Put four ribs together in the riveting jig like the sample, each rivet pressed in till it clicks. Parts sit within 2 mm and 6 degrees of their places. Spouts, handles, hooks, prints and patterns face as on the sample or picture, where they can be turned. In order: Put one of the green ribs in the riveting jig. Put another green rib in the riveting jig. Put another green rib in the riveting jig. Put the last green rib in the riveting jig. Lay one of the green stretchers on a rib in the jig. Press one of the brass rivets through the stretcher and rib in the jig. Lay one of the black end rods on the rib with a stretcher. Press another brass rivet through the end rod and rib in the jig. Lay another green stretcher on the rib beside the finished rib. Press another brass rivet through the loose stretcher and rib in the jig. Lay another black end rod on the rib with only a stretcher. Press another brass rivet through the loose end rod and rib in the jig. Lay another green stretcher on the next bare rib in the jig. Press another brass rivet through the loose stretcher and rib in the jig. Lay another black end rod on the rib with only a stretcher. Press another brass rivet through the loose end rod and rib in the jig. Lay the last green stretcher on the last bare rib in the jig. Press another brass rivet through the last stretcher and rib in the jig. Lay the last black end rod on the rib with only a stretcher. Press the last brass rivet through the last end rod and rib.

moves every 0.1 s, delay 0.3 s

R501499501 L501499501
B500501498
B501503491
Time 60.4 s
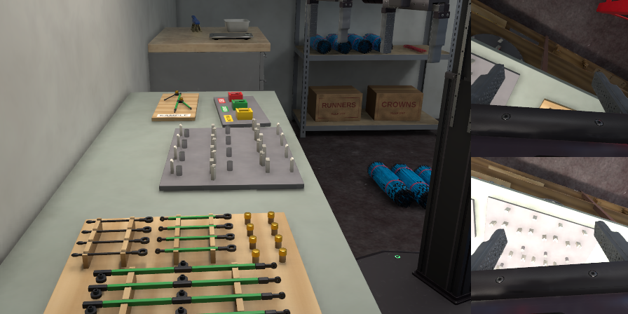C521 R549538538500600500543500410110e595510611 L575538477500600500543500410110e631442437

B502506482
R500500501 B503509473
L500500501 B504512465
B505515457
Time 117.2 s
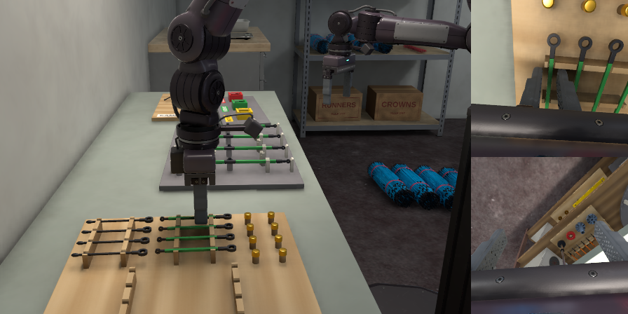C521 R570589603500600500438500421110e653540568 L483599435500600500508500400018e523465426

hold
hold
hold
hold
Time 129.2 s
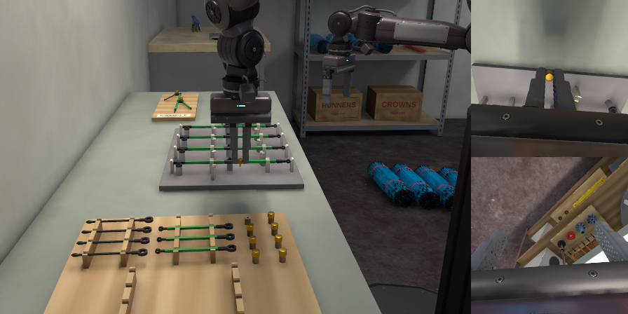C521 R570589603500600500438500421110e653540568 L499588481500600500400500491009e519469429

L497499559500487500500e472522541
L496499559500487501500e475522545
L496499559500487501500e479521547
L497499558500487500500e482518550
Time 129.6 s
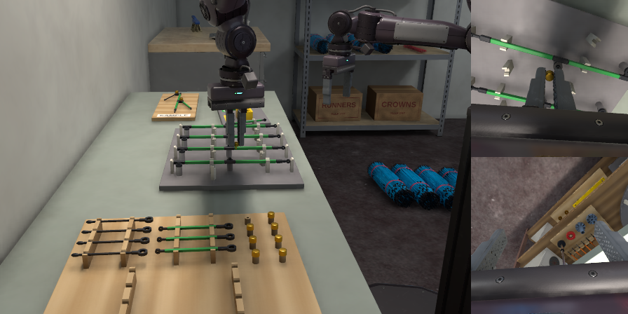C521 R570589603500600500438500421110e653540568 L497588507500600500404500471009e506480444

L497499559501487500500
L497499559500487500500
L496499558500487500500
L496499557500488501500
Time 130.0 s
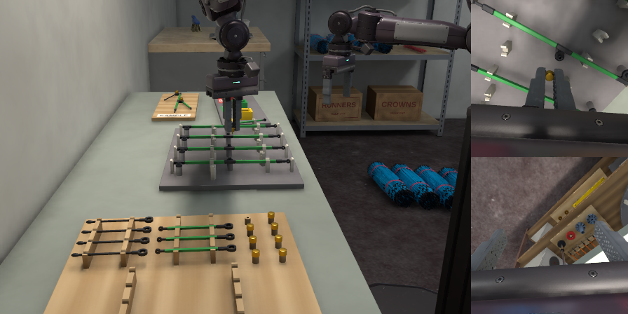C521 R570589603500600500438500421110e653540568 L494589533500600500412500453009e498489466

L498499553500489501500
L499499542501491500500
L499500528501494500500
L499501514
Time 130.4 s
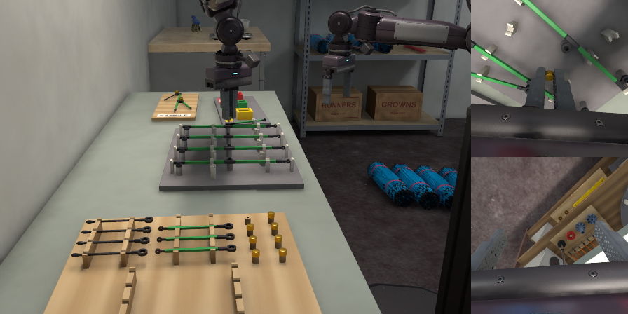C521 R570589603500600500438500421110e654540568 L492589558500600499422499437009e497494490

L500501504500499501500
hold
hold
hold
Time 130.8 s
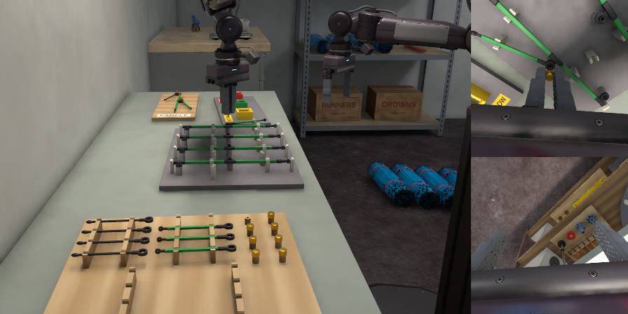C521 R570589603500600500438500421110e654540568 L491589566500600500426499433009e499495498

L501501500
L501503499
L501506499
L500508499
L501509499
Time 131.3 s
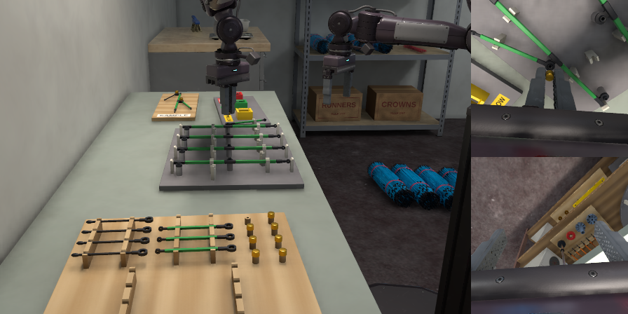C521 R570589603500600500438500421110e654540568 L491590566499600500426499433009e499496498

L501508499
L501505500
L501502500
hold
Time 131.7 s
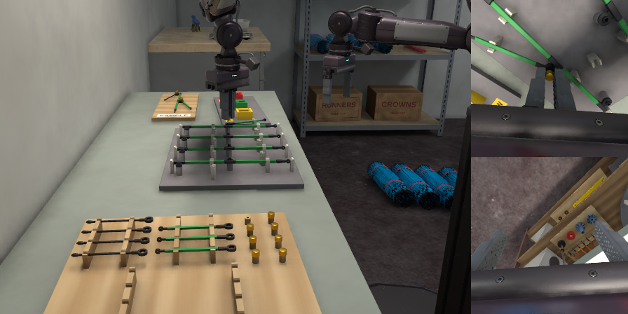C521 R570589603500600500438500421110e654540568 L491594566499600500426499433009e500497498

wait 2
L501502499
L501504499
L501505499
L501507499
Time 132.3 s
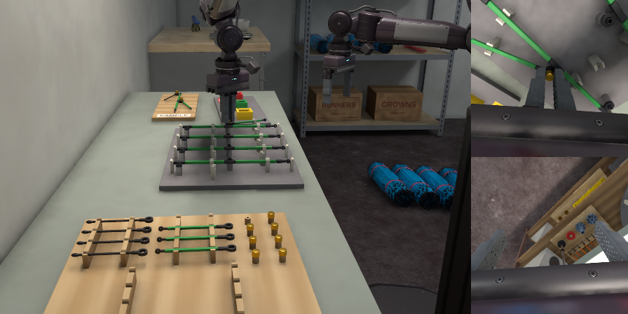C521 R570589603500600500438500421110e654540568 L491595566499600500426499433009e500498499

L501509499
L501510499
hold
hold
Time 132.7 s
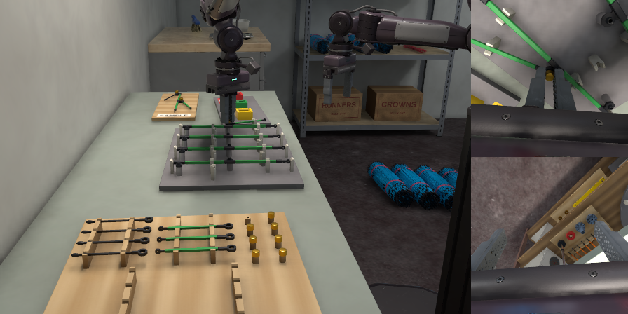C521 R570589603500600500438500421110e653540568 L491595566499600500426499433009e500498499

L501506499
L501503499
L501501500
L501500500
hold
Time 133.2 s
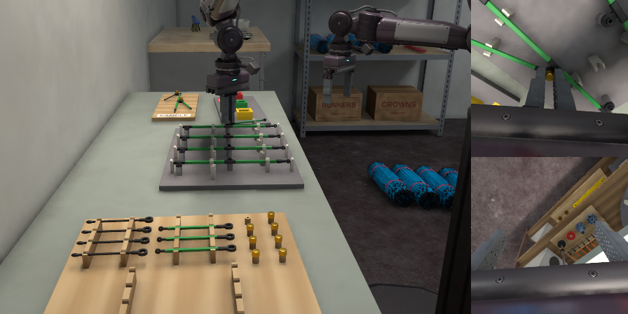C521 R570589603500600500438500421110e653540568 L491595566499600500426499433009e500498499

hold
L501499500501500500510
L501499500501500500508
L501500500500500500500
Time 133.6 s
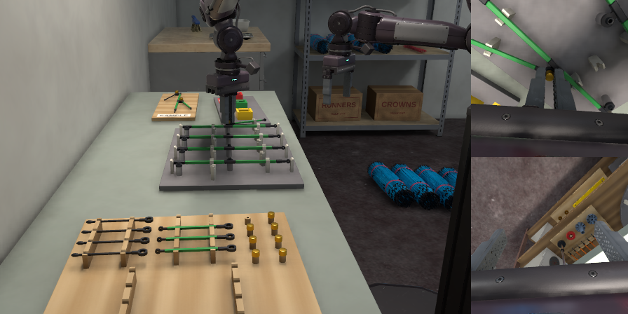C521 R570589603500600500438500422110e653540568 L491595566499600499426499433009e500498499

hold
hold
hold
L501497499
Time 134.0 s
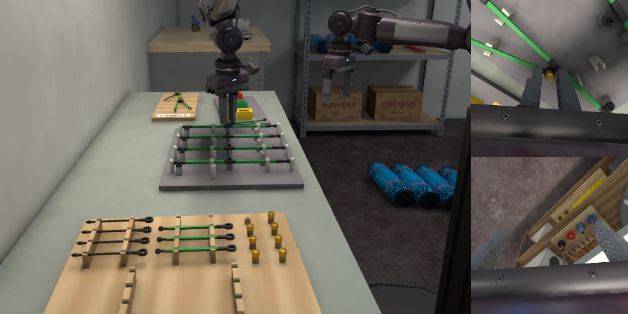C521 R570589603500600500438500422110e654540568 L491595566500600500426500433017e500498499

L501494499
L501490499e497493501
L501486499
L499486493500499500500
L496489484500497500500
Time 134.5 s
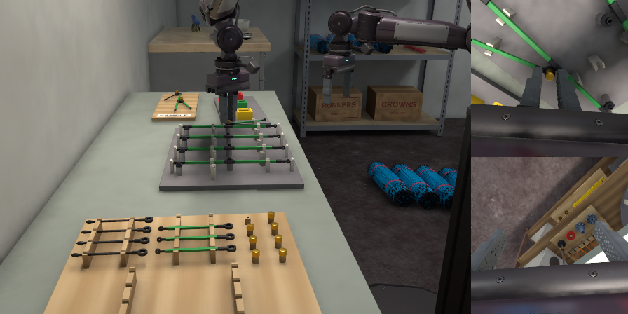C521 R570589603500600500438500421110e654540568 L491594566500600500426500433017e499496498

L492493471500494500500
L488497457500491500500
L485499448500490500500
L484499444500489500500
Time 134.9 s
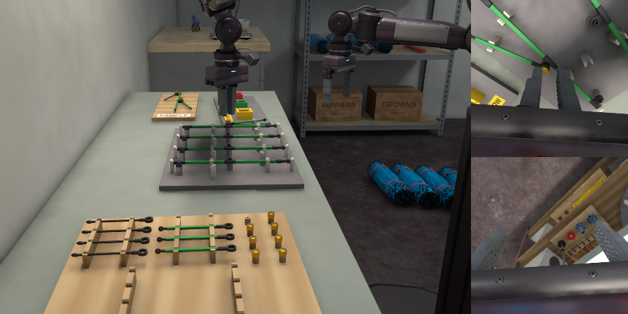C521 R570589603500600500438500421110e654540568 L490589561499600500428499430017e497494490

L484500444500489500500
L484499445500489500500e506487457
L484499444500489500500e508485460
L483499444500489500500e511486462
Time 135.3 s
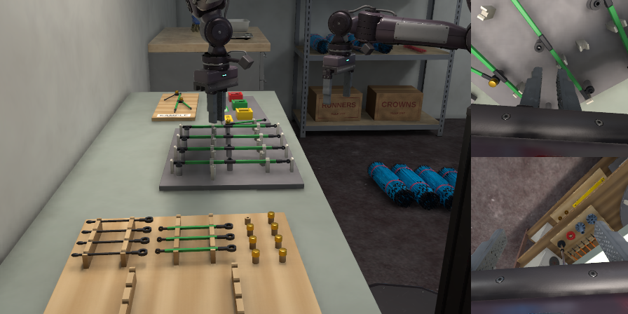C521 R570589603500600500438500421110e653540568 L483588538499600500440499420017e498491469

L484499444500489500500e512486466
L484499445500489500500
L484499444500489500500
L484499444500490500500
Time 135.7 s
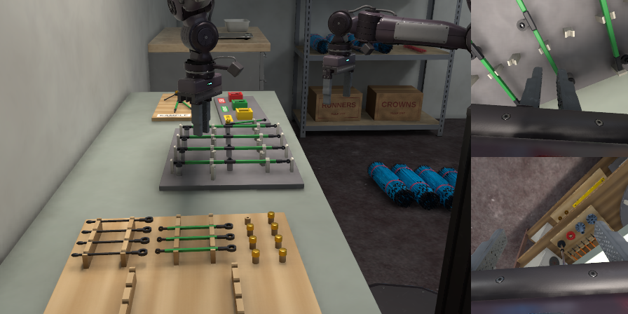C521 R570589603500600500438500421110e653540568 L475588513500600500455500411017e503484451

L484499445500490500500
L484499445500489500500
L484499444500489500500
L484499444500489501500
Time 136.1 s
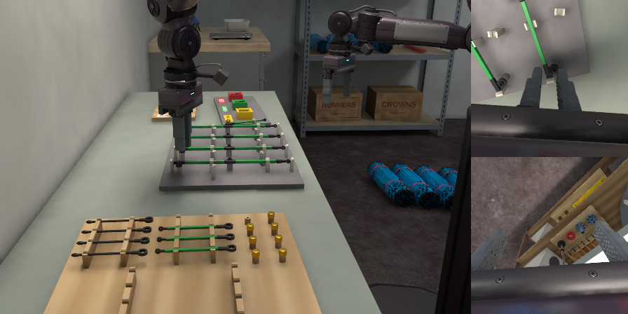C521 R570589603500600500438500421110e653540568 L468588488500600500470500405017e510478440

L484499445500489501500
L484499445500489500500
L484499445500489500500
L485500447499490500500
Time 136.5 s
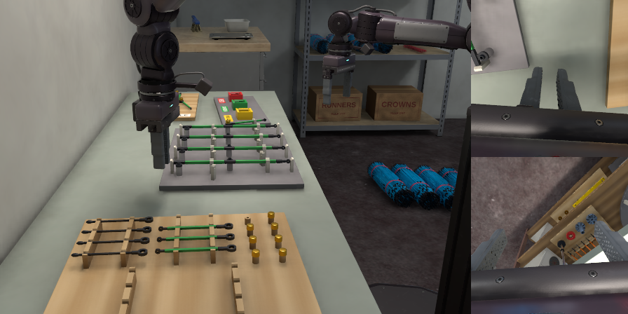C521 R570589603500600500438500421110e653540568 L460588463500600500487500401017e514474434

L488503455499491500500
L492506467500493500500
L495508480500496501500
L498509492
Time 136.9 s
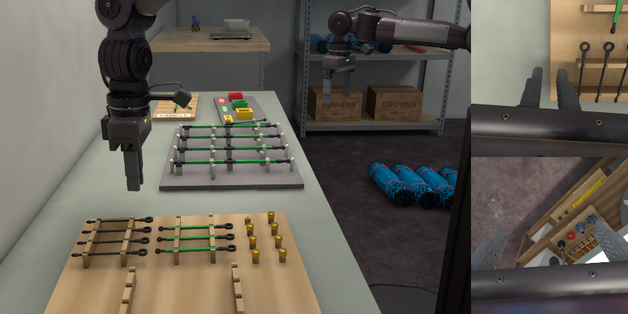C521 R570589603500600500438500421110e653540568 L453589439500600500503500400017e514476435

L501507498
L501504501
L501501500
hold
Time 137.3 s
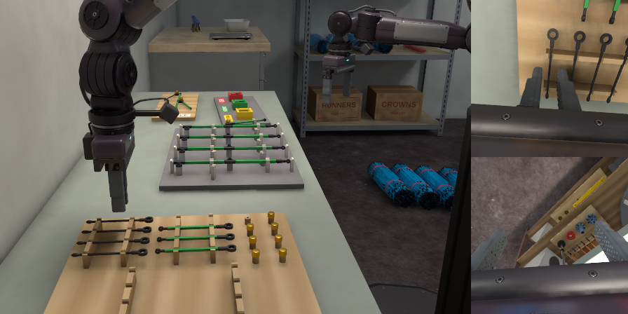C521 R570589603500600500438500421110e653540568 L451593432500600500508500400017e512479437

hold
hold
hold
L502498501
hold
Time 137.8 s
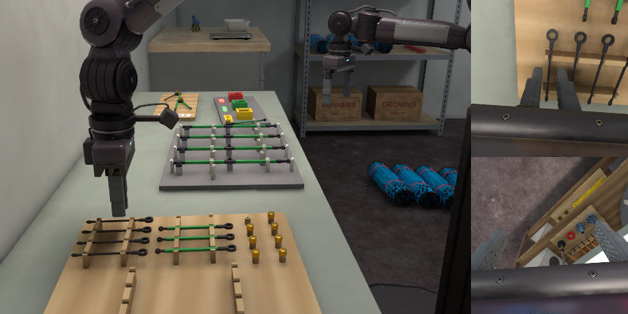C521 R570589603500600500438500421110e653540568 L451594432499600500508500400017e512480437

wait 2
L502502500
L502505500
L502508501
L502510501
